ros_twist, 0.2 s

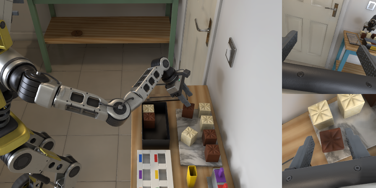R 571 -520 910, 31 -56 -77, -87 -49 0, 57. L 321 337 1141, 74 -67 -7, -67 -74 -1, 110. Base. Camera -260 -1007 1811, 54 50 -68, 68 -73 0

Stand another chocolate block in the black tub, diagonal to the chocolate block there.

right_twist: {linear: {x: 0.009, y: -0.026, z: -0.094}, angular: {x: -0.03, y: -0.03, z: 0.04}}
right_gripper: {position: 0.057}
left_twist: {linear: {x: 0.000, y: 0.000, z: 0.000}, angular: {x: 0.00, y: 0.00, z: 0.00}}
left_gripper: {position: 0.110}
cmd_vel: {linear: {x: 0.000, y: 0.000}, angular: {z: 0.00}}
